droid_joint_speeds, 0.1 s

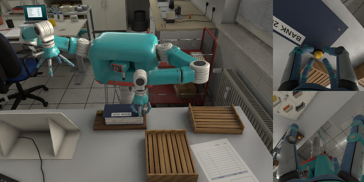R joints 101 84 -57 115 -57 108 51, 357 -301 1063, -1 2 -100, -98 -19 1, 126, tips 0 -72 124, 96 0 109, 0 72 124, -96 0 109. L joints 87 57 -73 120 -86 87 -97, 397 171 851, 1 0 -100, -100 -4 -1, 38, tips 0 26 123, 26 0 123, 0 -26 123, -26 0 123. Torso joints 320. Base. Camera 1230 325 1583, -80 -17 -57, -19 98 -2

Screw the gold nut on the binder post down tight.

[0.00, 0.00, 0.00, 0.00, 0.00, 0.00, 0.00, 0.00, 0.000, 0.000, 0.000, 0.000, 0.000, 0.000, 0.000, 0.000, 0.000, 0.000, 0.000, 0.000, -0.01, 0.00, 0.01, 0.00, 0.00, 0.01, -0.25, 0.77, 0.000, -0.012, -0.004, 0.000, 0.000, 0.000, 0.000, 0.000, 0.000, 0.000, 0.000, 0.000, 0.000, 0.000, 0.000, 0.00]
